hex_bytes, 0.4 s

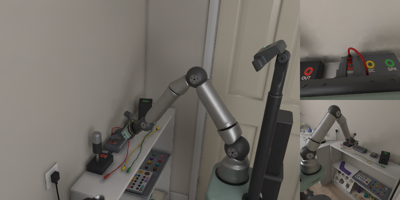R -165 983 1553, -79 54 29, 34 -1 94, 11. Camera 1069, 1 44 90, 100 -3 0

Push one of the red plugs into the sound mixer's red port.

78E7FF845800800800FFF
